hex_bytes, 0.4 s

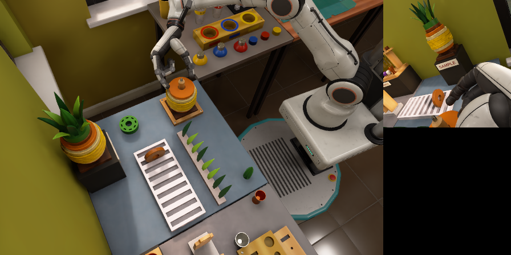R -19 811 642, 44 44 -78, -88 2 -48, 51, tips 21 17 177, 21 117 178, 9 61 105, -14 57 93, -31 55 84. Base. Camera 982, 3 88 48, 100 -4 0

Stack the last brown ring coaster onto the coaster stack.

9EF87688C84A49785E93E8057A6804804856806800800800800800800800800800800800800
